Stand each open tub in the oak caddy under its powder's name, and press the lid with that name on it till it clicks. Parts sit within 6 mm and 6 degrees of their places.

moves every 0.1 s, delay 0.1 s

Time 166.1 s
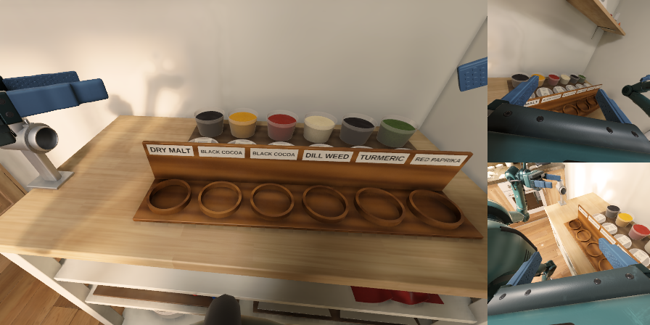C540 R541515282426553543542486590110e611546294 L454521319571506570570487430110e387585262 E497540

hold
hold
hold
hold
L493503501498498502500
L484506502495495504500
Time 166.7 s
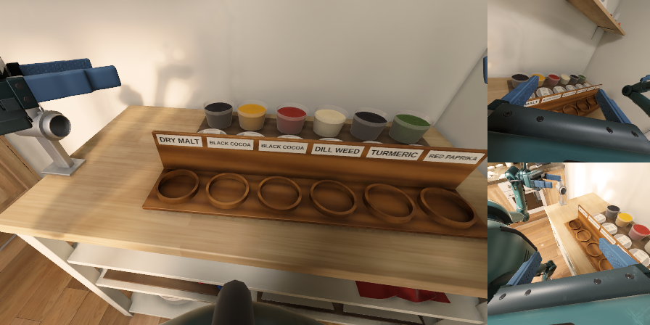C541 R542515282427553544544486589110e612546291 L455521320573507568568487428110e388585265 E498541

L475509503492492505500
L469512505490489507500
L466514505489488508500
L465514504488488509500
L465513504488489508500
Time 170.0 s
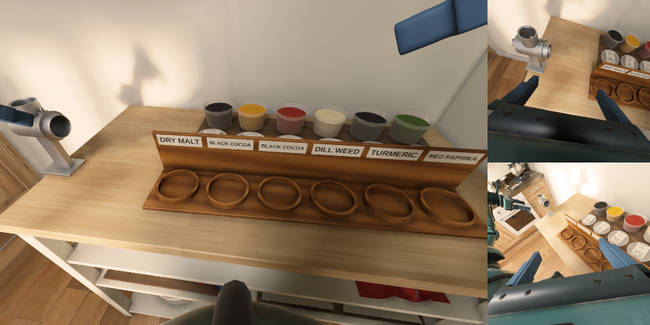C541 R537508308433554551564508576110e617539286 L402542327508571570599500489110e368557245 E498541

R514509558496518503500e509492487
R521513560497519502500e509494487
R529518559498520501500e508494487
R536522558498521500500e508495487
R542525554499520499500e509495485
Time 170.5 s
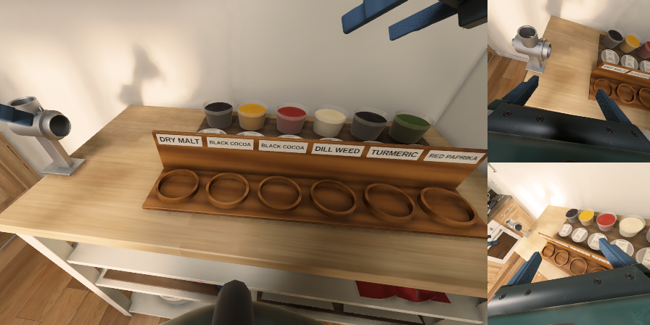C541 R546513339450556566585517550110e621535280 L402541327508571570599500489110e367557245 E498541

R548528550500520497500e508497486
R552529544500519496500e507497487
R553530537500517496500e507496486
R554530530500516495500e507497486
R553528524501515494500e506500488
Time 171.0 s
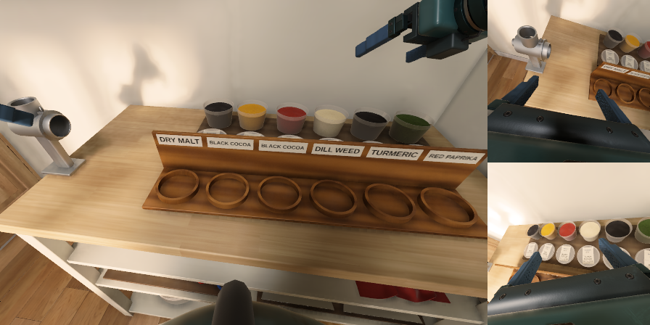C541 R572528365479559578598513517110e625533273 L402541327508571570599500489110e367557245 E498541

R549526519501513494500e505502490
R545524514500511495500e504501491
R538520509500509495500e503500493
R530515505500507496500e503500493
R523512503500505497500e502499495
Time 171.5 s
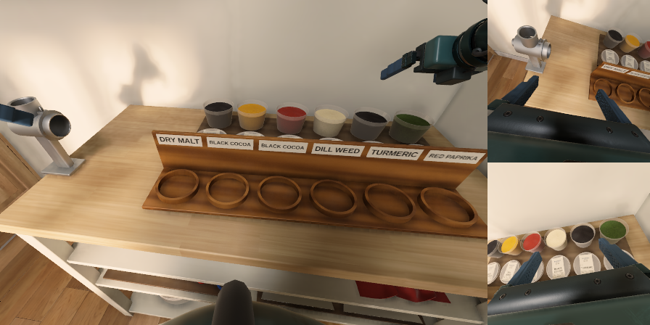C541 R597542375503560580600503494110e628533268 L402541327508571570599500489110e367557245 E498541

R515508502500503498500
R507504501
hold
hold
hold
R500508502
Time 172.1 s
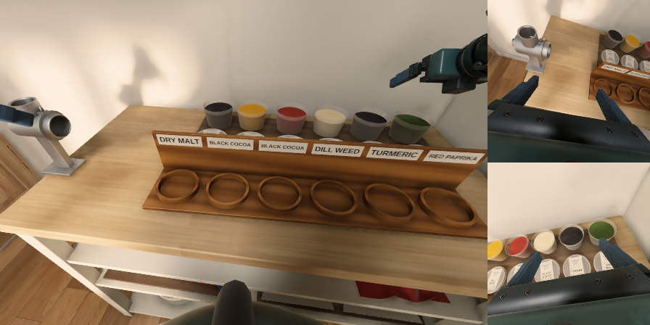C541 R604546376509560580599500489110e629533266 L402541327508571570599500489110e367557245 E498541

R500517505
R501528509
R501536512
R501541513
R501542513
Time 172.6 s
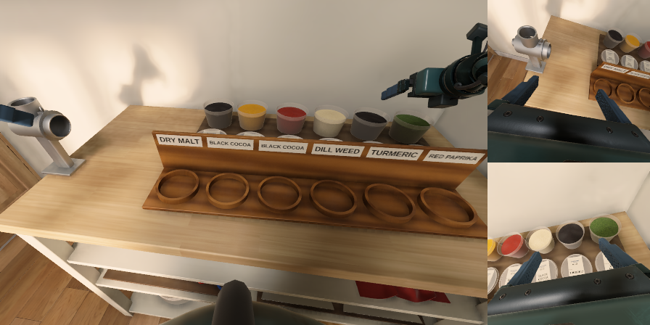C541 R605557379509560580599500489110e628535267 L402541327508571570599500489110e367557245 E498541

R501542515
R501539516
R502530517 L500500500
R502520517
R501510511e495498510
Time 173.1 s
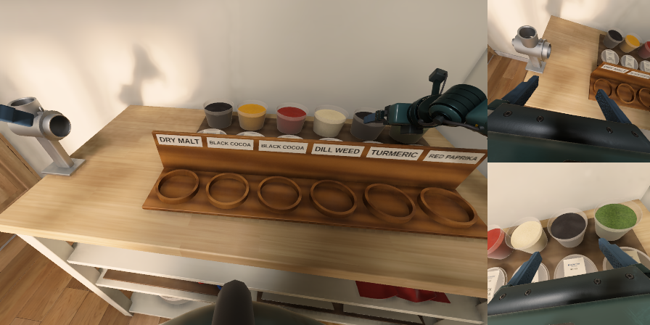C541 R606578388509560579599500489110e625541274 L402541326508571570599500489110e367557245 E498541

R500504504e497497506
hold
R500500500
hold
hold
R501505507
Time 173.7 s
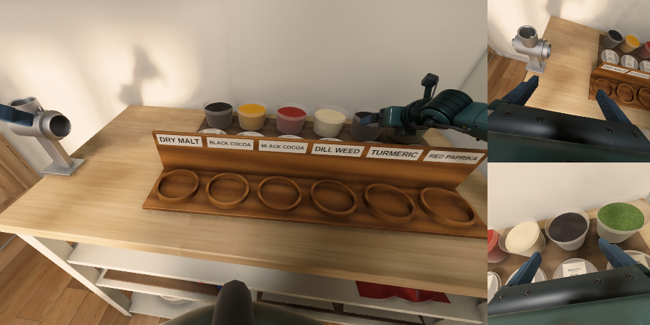C541 R606581391509560580599500489110e624541276 L402541326508571570599500489110e367557245 E498541

R503512516
R503519525 L500500500
R503522529
R503522529
R503520527
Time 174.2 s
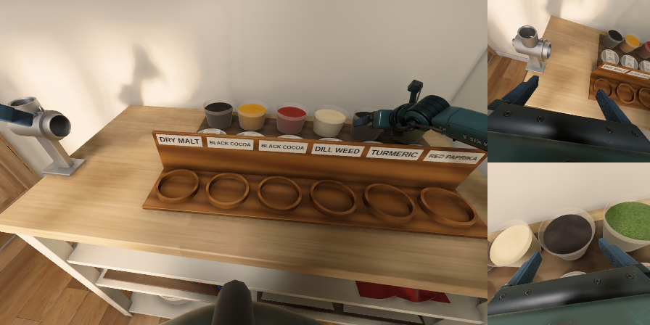C541 R608589402509560580599500489110e618544285 L402541326508571570599500489110e367557245 E498541

R502517523500500500500
R502514518
R501508512
R500504505
R500501501
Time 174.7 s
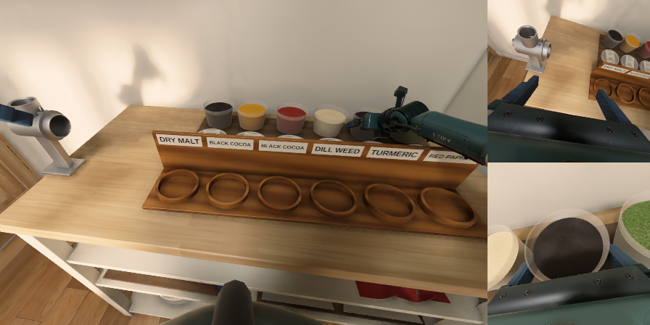C541 R609596412509560579599500489110e608548295 L402541326508571570599500489110e367557245 E498541

hold
R501500500500500500480
hold
hold
hold
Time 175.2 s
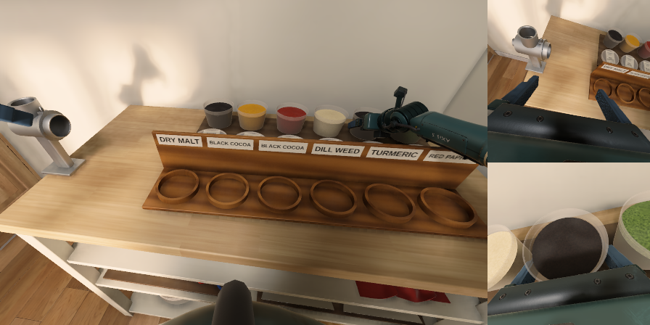C541 R609597412509560579599500489101e607549295 L402541326508571570599500489110e367557245 E498541

hold
hold
R500488500
R500475501
R499459501500500500500
R498450499
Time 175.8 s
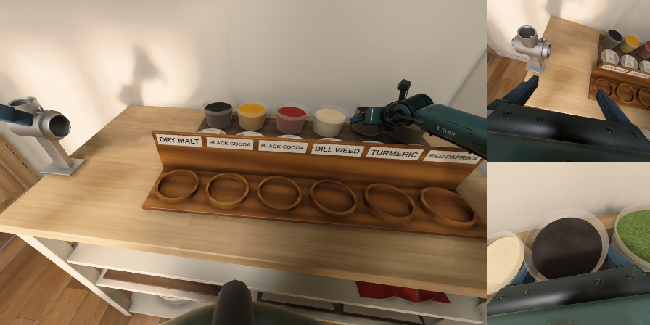C541 R609590412509561579599500489101e608547295 L402541326508571570599500489110e367557245 E498541

R492449492
R483455484501499500500e514479487
R472469476e516484483
R465481469500498500500e516489482
R461488465
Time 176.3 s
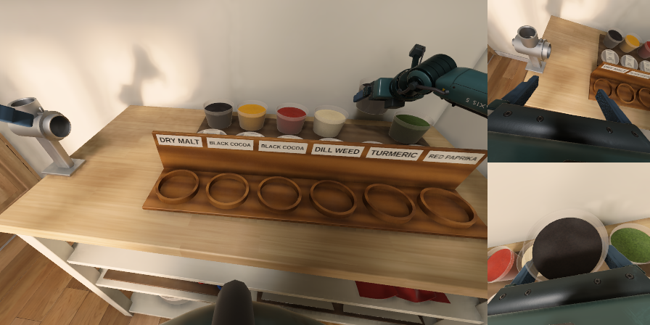C541 R599568404508560580599500490101e614537289 L402541326508571570599500489110e367557245 E498541

R460490464500498500500
R459490464500497500500
R459490464500497500500
R460490465
R460491465500498501500
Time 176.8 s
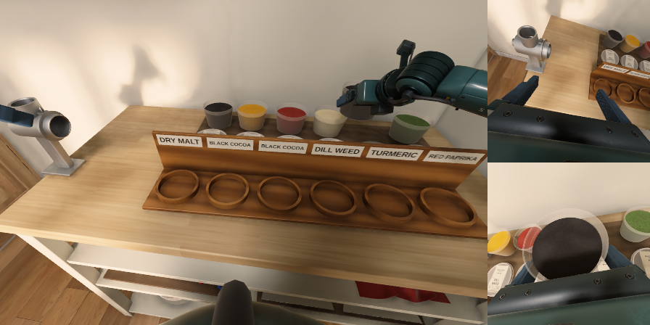C541 R578563385505560580600499494101e620534282 L402541326508571570599500489110e367557245 E498541

R460493465500497501500e499494500
R460495464e497493503
R458497463500498500500e493494508
R459499464500498500500e491495511
R459499464500497500500e488496514
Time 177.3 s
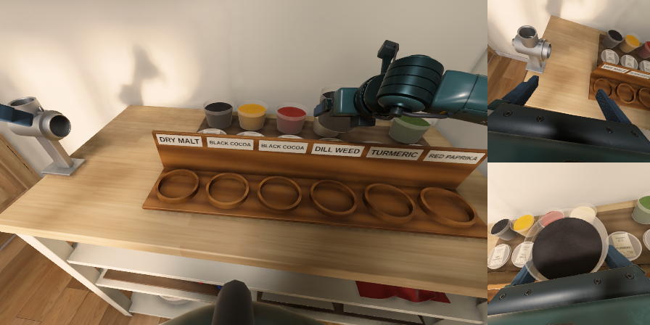C541 R556559365502560580600500498101e619532282 L402541326508571570599500489110e367557245 E498541

R458500464e485495518
R459500464500498500500e480493521
R459501464500497500500e478492522
R460508465e474494525
R463516468500498500500
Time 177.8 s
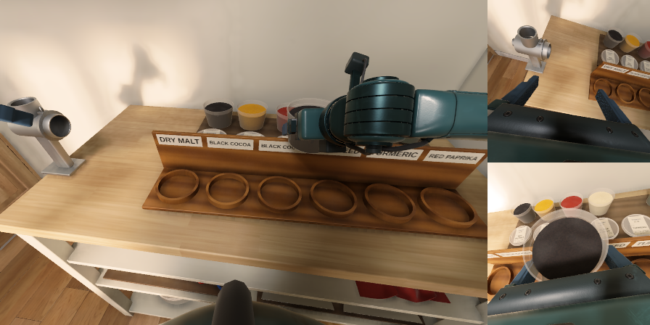C541 R534560346498560580600500502101e610528292 L402541326508571570599500489110e367557245 E498541

R471530476
R481542485
R491542495500499501500
R497534501
R500519502
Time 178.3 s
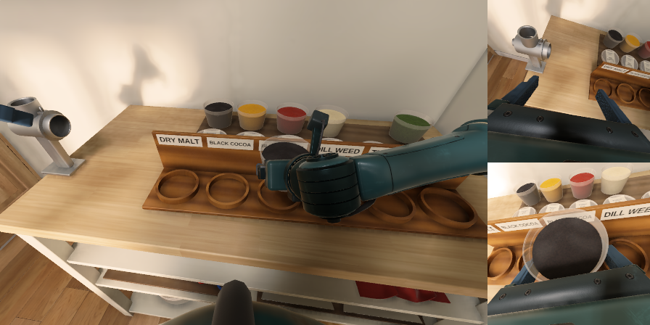C541 R523578337497560580600500504101e598536303 L402541326508571570599500489110e367557245 E498541

R500507500
R500500500e500496500
hold
hold
hold
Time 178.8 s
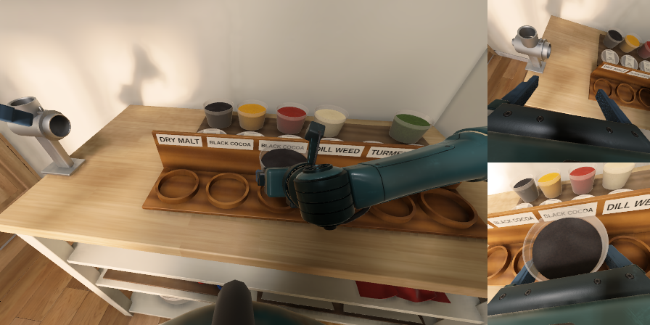C541 R523582338497560580600500504101e598538303 L402541326508571570599500489110e367557245 E498541

R500508504
R500518508
R500525507
R499527504
R500523501
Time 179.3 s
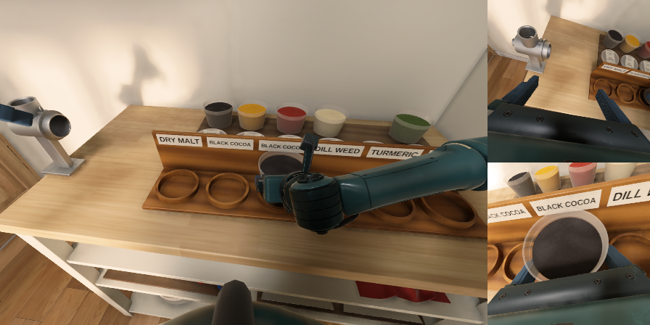C541 R523590341497560580600500504101e597542303 L402541326508571570599500489110e367557245 E498541

R500517500
R500510500
R500504500500500500510
hold
hold
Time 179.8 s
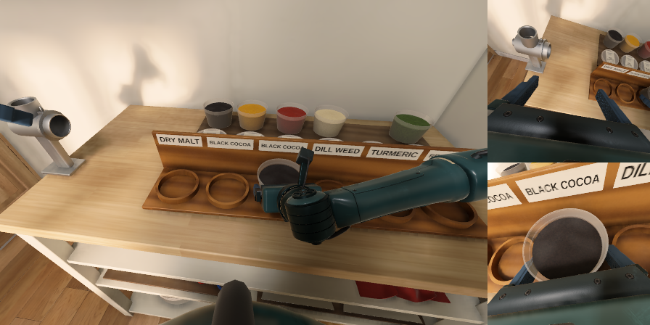C541 R523597341497560580600500504109e597547303 L402541326508571570599500489110e367557245 E498541

hold
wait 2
R501493490e499493501
R501484481
R501472478
R501462481
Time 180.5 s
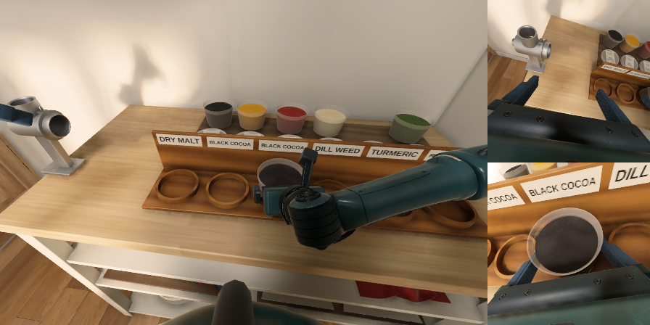C541 R523593337497560580600500504110e597545304 L402541326508571570599500489110e367556245 E498541

R502457497500501499500
R504456516500503499500e503473497
R506462532499505500500e505475495
R507469542500507500500e503481497
R509478548500508500500
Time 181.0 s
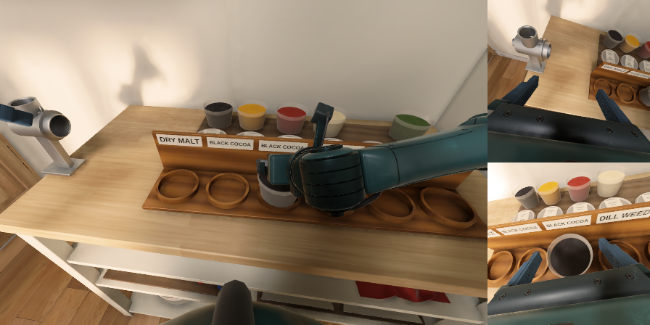C541 R525572339500560580600500500110e599533302 L402541326508571570599500489110e367556245 E498541

R509484551500508500500
R509492552500508500500
R509498553501508500500
R510501554501508500500e484500509
R509501554501508500500
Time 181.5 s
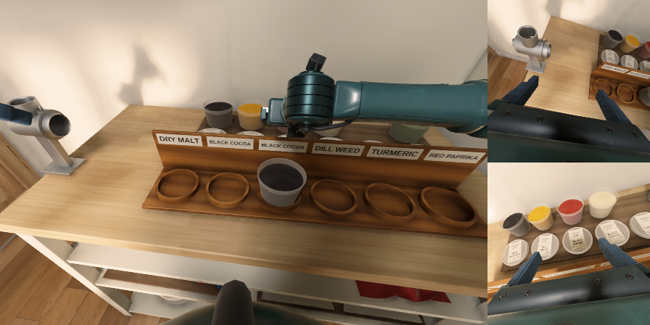C541 R530564367512561578599500484110e595530304 L402541326508571570599500489110e367556245 E498541

R509502553501508500500
R509507551501508500500
R507522541501506499500
R505535530501504499500
R506537523
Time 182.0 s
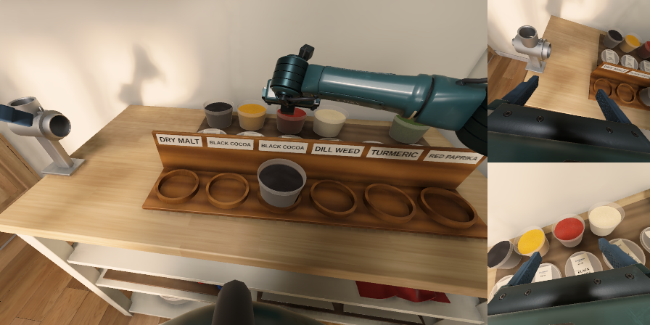C541 R535568394524561576595500470110e583533310 L402541326508571570599500489110e367557245 E498541

R506529519
R503517512500500500500
R501507505
hold
hold
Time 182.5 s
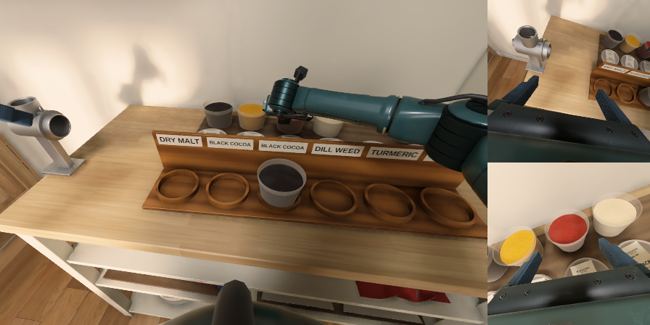C541 R537580403525560576595500468110e579540312 L402541326508571570599500489110e367557245 E498541

hold
R502506507
R504513514
R506520521
R508523526
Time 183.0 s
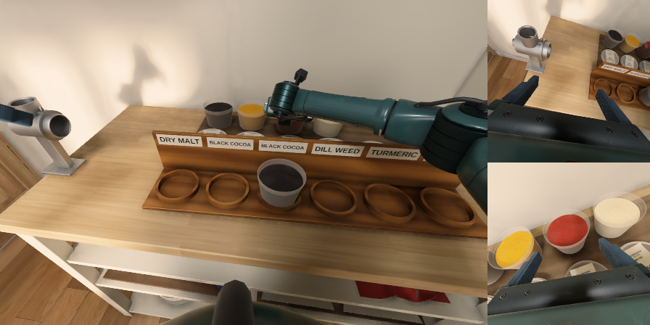C541 R538583406526560576595500468110e577542312 L402541326508571570599500489110e367557245 E498541

R509523527
R508521525
R507517521
R505513517
R503508510
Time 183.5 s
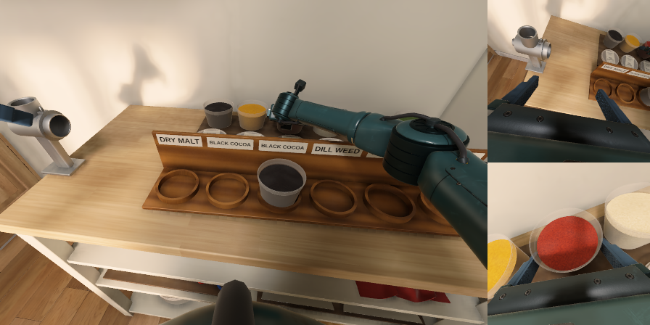C541 R543595419526560575595500468110e566549314 L402541326508571570599500489110e367557245 E498541

R501503504
hold
R500500501
R500500501500499500480
hold
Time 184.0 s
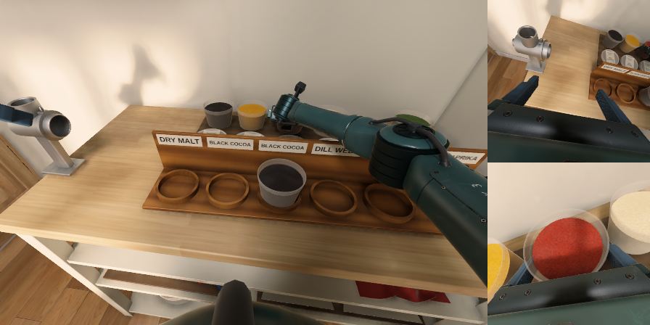C541 R544597422526560576595500468110e561551314 L402541326508571570599500489110e367557245 E498541

hold
hold
hold
hold
R500492500
R500482500
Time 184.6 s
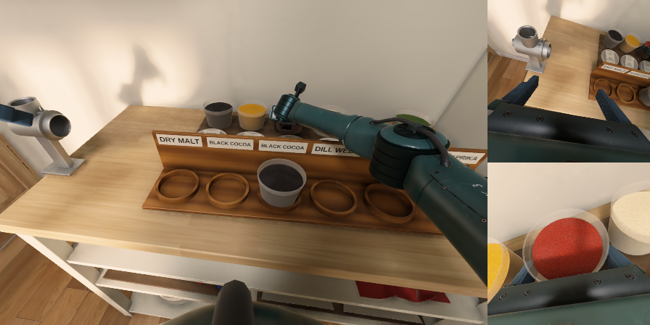C541 R544597422525560576595500469101e562551314 L402541326508571570599500489110e367557245 E498541

R500469500
R500461500
R500458500
R500460500
R500468500
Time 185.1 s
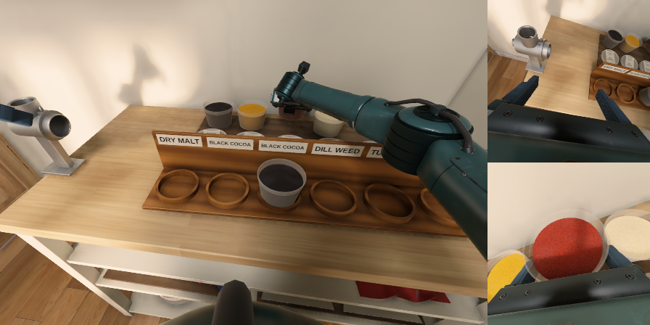C541 R544581422525560576595500469101e565543314 L402541326508571570599500489110e367557245 E498541

R500477500
R500488500
R500496500
hold
hold
B498500499
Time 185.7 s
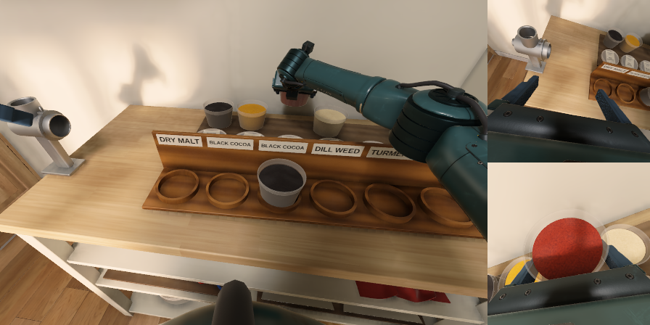C541 R544571422525561576595500469101e565538314 L402541326508571570599500489110e367557245 E498541

B490500490
B475502474
B462504460
B455505454
B459505457
